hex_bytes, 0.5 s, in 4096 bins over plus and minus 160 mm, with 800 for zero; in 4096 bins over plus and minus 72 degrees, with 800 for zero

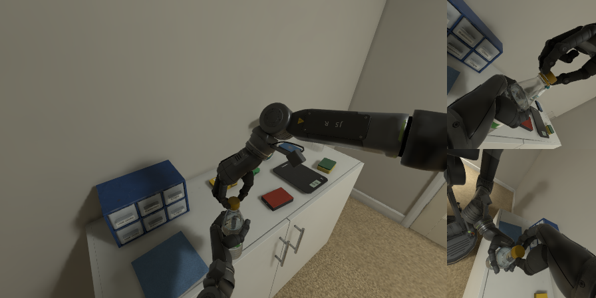R 26 369 348, 0 100 -1, -96 0 -28, 21, tips 10 29 123, 25 65 125, 6 65 124, -10 43 56, -22 42 51. L 49 461 365, 71 -1 70, 70 0 -71, 24, tips 15 -26 122, 21 -70 124, 4 -61 122, -13 -65 120, -27 -79 108. Camera 637, 0 53 85, 100 0 0

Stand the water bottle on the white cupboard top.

7FD8048028077FE6DAC0F70D5ED91184B9488848088FB8648008008008008008008098097FF800800800E6A7FE81080F8008008008008008008008008008018117FE
